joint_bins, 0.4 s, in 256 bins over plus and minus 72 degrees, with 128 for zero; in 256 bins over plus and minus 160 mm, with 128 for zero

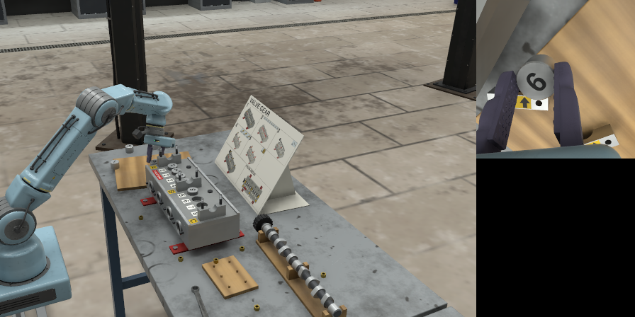R joints -9 41 30 77 -59 111 -41, 538 198 101, -29 -29 -91, -72 69 1, 31. Torso joints 437. Base. Camera 71 -1447 922, 40 81 -43, 90 -44 1

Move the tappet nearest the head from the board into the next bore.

129 117 121 115 115 155 93 0 128 128 128 128
